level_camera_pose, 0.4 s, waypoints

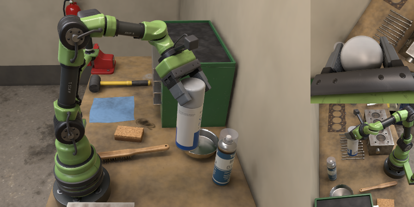R 95 364 581, 51 66 -55, -73 0 -68, 65. Camera 748, 0 56 83, 100 0 0
R524591395551566445427500432065

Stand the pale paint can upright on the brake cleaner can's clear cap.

R548579404567566466455500411054
